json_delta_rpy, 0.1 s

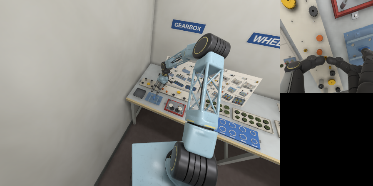R 791 -72 49, -2 2 -100, -64 77 3, 3, tips 0 -16 158, 30 112 167, 0 10 160, -30 114 166. Base. Camera 16 200 930, 63 -3 -78, -5 -100 0

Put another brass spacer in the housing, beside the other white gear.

{"arm": {"position": {"x": -23.3, "y": -10.5, "z": 0.3}, "rotation": {"roll": -0.1, "pitch": -0.1, "yaw": 5.9}, "grip": 0.00}}
